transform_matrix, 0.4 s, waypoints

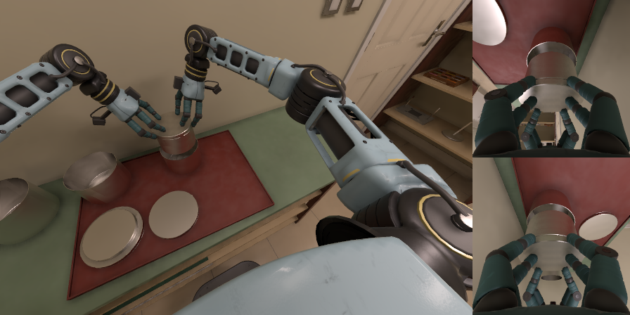R 600 -84 218, 0 42 -91, -100 1 0, 45, tips 19 -31 131, 19 31 131, -19 31 131, -19 -31 131. L 600 15 218, 0 -45 -89, 100 1 0, 45, tips 18 31 131, 19 -31 131, -19 -31 131, -19 31 131. Base. Camera 125 -34 565, 56 -28 -78, -45 -89 0
right matrix: -0.008 -1.000 0.004 0.600 -0.908 0.009 0.419 -0.084 -0.419 0.000 -0.908 0.218; gripper: 0.045; thumb: 0.019 -0.031 0.131; index: 0.019 0.031 0.131; middle: -0.019 0.031 0.131; ring: -0.019 -0.031 0.131
left matrix: -0.011 1.000 0.002 0.600 0.892 0.010 -0.452 0.015 -0.452 -0.003 -0.892 0.218; gripper: 0.045; thumb: 0.018 0.031 0.131; index: 0.019 -0.031 0.131; middle: -0.019 -0.031 0.131; ring: -0.019 0.031 0.131
base: 0.000 0.000 0.000

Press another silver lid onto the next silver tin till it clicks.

right matrix: 0.012 -1.000 -0.006 0.599 -0.899 -0.013 0.438 -0.070 -0.438 0.000 -0.899 0.194; gripper: 0.030; thumb: 0.017 -0.027 0.130; index: 0.019 0.028 0.130; middle: -0.019 0.032 0.131; ring: -0.019 -0.030 0.132
left matrix: -0.012 1.000 0.009 0.598 0.882 0.014 -0.471 0.012 -0.471 0.002 -0.882 0.192; gripper: 0.030; thumb: 0.016 0.028 0.131; index: 0.019 -0.026 0.131; ring: -0.019 0.032 0.131
base: 0.000 -0.001 0.000
